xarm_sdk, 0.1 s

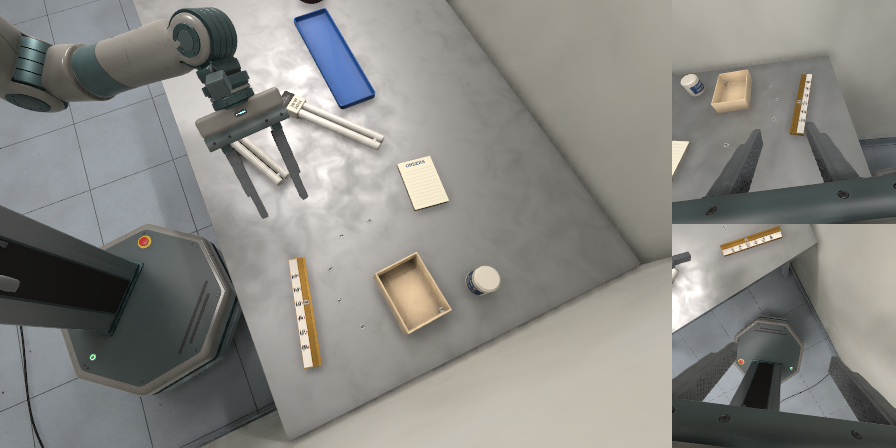R 355 -74 359, 0 0 -100, 0 -100 0, 128. L 526 220 135, 52 -56 -65, -74 -67 -2, 61. Camera 665 14 684, -7 32 -94, 97 24 1
right.set_servo_cartesian([354.9, -74.3, 359.4, 179.9, 0.1, -0.1])
right.set_gripper_position(850)
left.set_servo_cartesian([525.9, 220.1, 135.1, -178.4, -49.3, -49.3])
left.set_gripper_position(406)

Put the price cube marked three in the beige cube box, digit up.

right.set_servo_cartesian([354.4, -74.3, 358.9, 179.9, 0.0, -0.1])
left.set_servo_cartesian([555.2, 163.7, 110.3, -178.7, -47.2, -58.6])
left.set_gripper_position(347)
